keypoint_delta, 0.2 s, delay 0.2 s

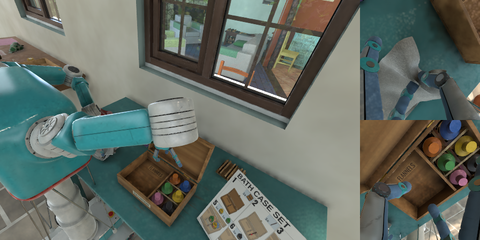R -19 610 521, 0 100 1, -59 1 -81, 40, tips 0 -26 123, 96 0 109, 0 27 123, -96 0 108. L -294 728 671, 44 88 -20, 79 -48 -37, 2, tips 0 5 123, 75 0 122, 0 -11 120, -75 0 122. Base. Camera 811, 6 61 79, 100 -10 0

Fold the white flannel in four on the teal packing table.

R500500500497500496503500504t500500500i500500500m500500500r500500500 L459500519528476487538477482t500479484i501500500m500526482r500500500 B500500500
